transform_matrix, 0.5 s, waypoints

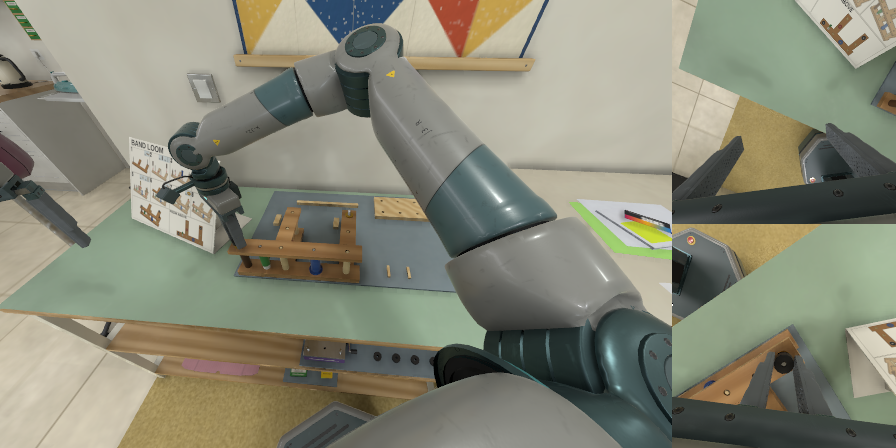R 609 5 140, 0 0 -100, 96 29 0, 29. L 632 337 251, 0 0 -100, 0 -100 0, 128. Base. Head -28 43. Camera 126 -38 583, 64 -34 -69, -47 -88 0
right matrix: -0.293 0.956 -0.003 0.609 0.956 0.293 0.001 0.005 0.002 -0.003 -1.000 0.140; gripper: 0.029
left matrix: 1.000 0.001 -0.002 0.632 0.001 -1.000 -0.001 0.337 -0.002 0.001 -1.000 0.251; gripper: 0.128
base: 0.000 0.000 0.000
head: -0.488 0.756

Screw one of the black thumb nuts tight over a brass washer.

right matrix: -0.284 0.959 -0.004 0.609 0.959 0.284 0.000 0.004 0.001 -0.003 -1.000 0.140; gripper: 0.041
left matrix: 1.000 0.001 -0.001 0.632 0.001 -1.000 -0.001 0.337 -0.001 0.001 -1.000 0.251
